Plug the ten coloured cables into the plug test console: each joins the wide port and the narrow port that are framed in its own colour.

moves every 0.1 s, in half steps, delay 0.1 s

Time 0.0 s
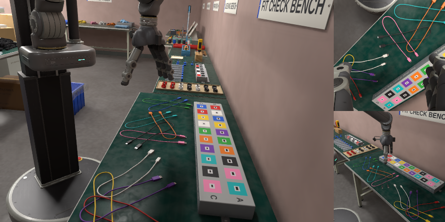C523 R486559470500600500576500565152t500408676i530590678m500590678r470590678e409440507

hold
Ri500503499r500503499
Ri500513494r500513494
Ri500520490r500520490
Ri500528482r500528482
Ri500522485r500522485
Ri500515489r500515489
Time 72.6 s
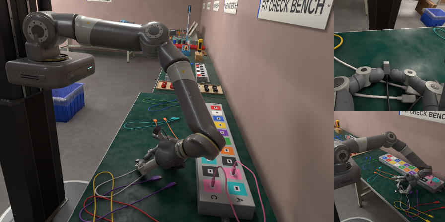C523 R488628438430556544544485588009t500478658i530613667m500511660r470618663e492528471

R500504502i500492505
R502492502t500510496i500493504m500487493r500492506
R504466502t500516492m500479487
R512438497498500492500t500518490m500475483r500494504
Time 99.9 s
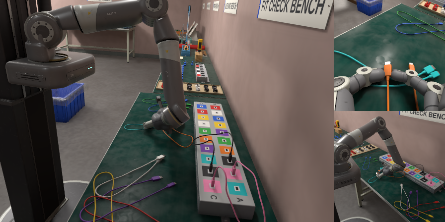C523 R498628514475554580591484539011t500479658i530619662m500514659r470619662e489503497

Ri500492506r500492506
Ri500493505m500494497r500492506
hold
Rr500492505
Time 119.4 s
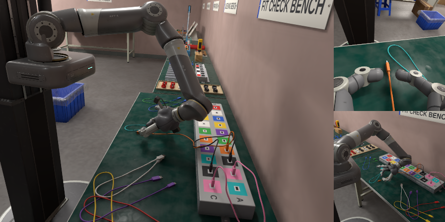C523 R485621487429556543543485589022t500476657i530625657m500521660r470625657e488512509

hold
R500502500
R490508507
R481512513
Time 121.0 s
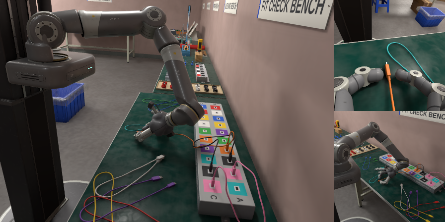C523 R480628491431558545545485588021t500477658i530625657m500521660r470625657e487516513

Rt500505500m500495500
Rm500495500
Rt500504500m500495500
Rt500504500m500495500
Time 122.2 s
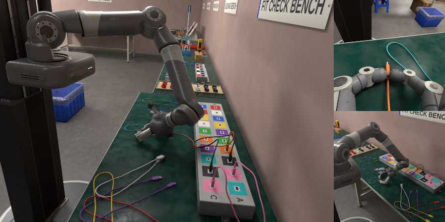C523 R481628491432558545545484588003t500483658i530618663m500510660r470621660e487516513

Ri500492505r500492506
Ri500492505
Rt500506497i500492505m500491496r500492506
R500480498t500510495i500492505m500487492
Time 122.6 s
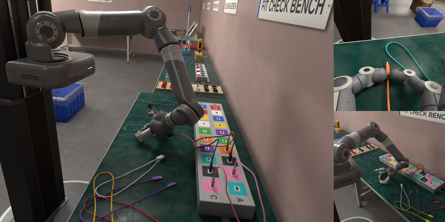C523 R481628491432558545545483588003t500483658i530608669m500510660r470619662e487516513

R506452494500500500500t500512494i500492505m500484490
R519432485509494487500t500511494i500494503r500492505
R533426476523484473500t500507496i500495502m500489494r500492505
R542434470530478462500r500492505
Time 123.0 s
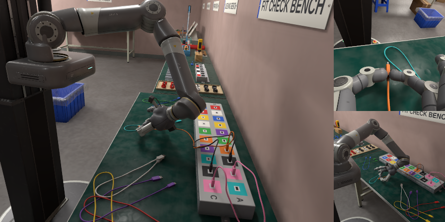C523 R483619489434559546542479588002t500484658i530600674m500509660r470611667e486508512

R548444463532474456500t500508495i500497501m500487493r500492505
R552452461532472452500t500510495m500486492r500492504e497464478
R554458463532470452500t500511494i500498501m500484491r500492504e497468476
R556460463529470450500t500511493m500483490e499472472
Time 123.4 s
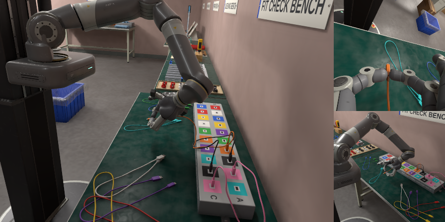C523 R494606481446568549513449585002t500484658i530596676m500509660r470601673e484496508

R558462459527468448500r500496502
R556464461523466449500
R558466461521466449500
R560470463519464449500
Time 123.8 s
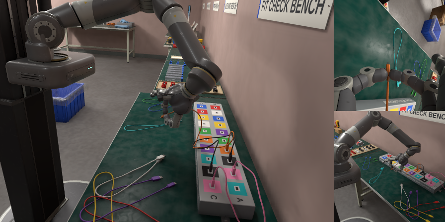C523 R508596472463576553464436567002t500484658i530594676m500509660r470595676e484489500

R560470461515464447500
R562474463513464447500e501492480
R562476465511464447500e503498480
R564484467509462447500e503502482
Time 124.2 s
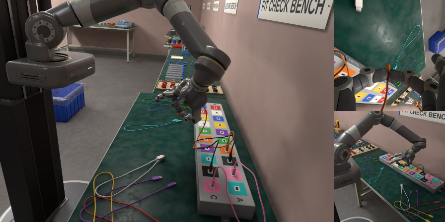C523 R521591464477581554428449547002t500484658i530594676m500509660r470595676e484487496

R564490467505462446500
R569506476503462448500
R571528486501466452500
R560558505500478468500
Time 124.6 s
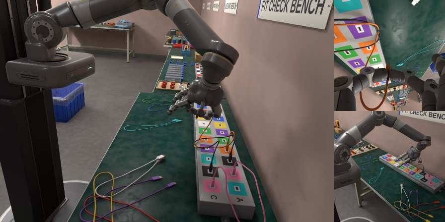C523 R536589458495584554404482519002t500484658i530594676m500509660r470595676e485489491

R539584524
R522584533e515558517
R508568530498502500500
R501540518
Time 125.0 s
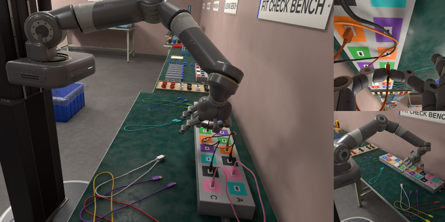C523 R546606462500584554400495508002t500484658i530594676m500509660r470595676e490503492

Rt500510494m500484491r500499500
Rt500509495m500486492
Rt500506497i500499500m500491496r500498501
R500500502t500505497m500492496r500499500
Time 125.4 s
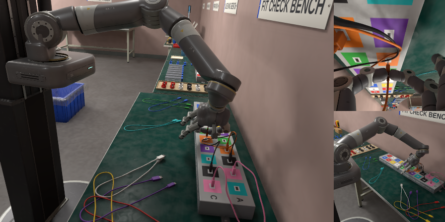C523 R546610463501584554401495509002t500484658i530594676m500509660r470594676e490504492

hold
Ri500501500r500501500
R500500502
hold
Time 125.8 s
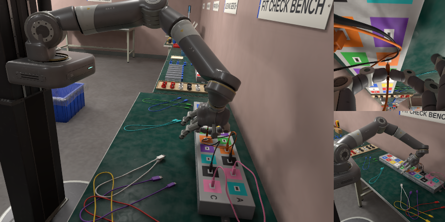C523 R546610463501584554401495509002t500484658i530594676m500510660r470594676e490504493

hold
hold
R498500508498488502500
R497504516496478502500
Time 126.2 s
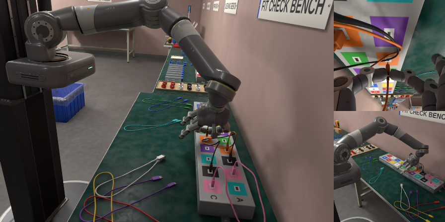C523 R546610464500585553400495508002t500484658i530594677m500510660r470594677e490504493

R497508516498484502500
R498510508
R498506502
R500504500
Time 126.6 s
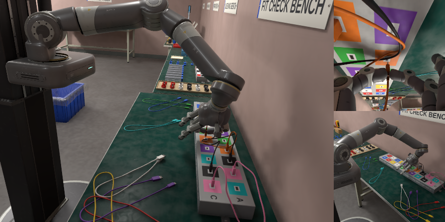C523 R546611466494585552400494498002t500484658i530594677m500510660r470594677e490506494

R502500492
R501500484
R501500480
R499500480
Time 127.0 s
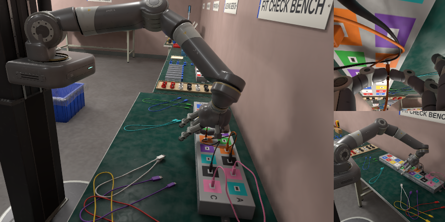C523 R546612464494585552400494499002t500484658i530594677m500510660r470594677e490506492

R499498480
R501498484
R502500498
R501500514
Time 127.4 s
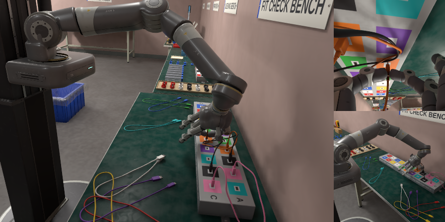C523 R546611461494585552400494499002t500484658i530594677m500510660r470594677e491507489

R499498520
R501496516
R500498508
hold
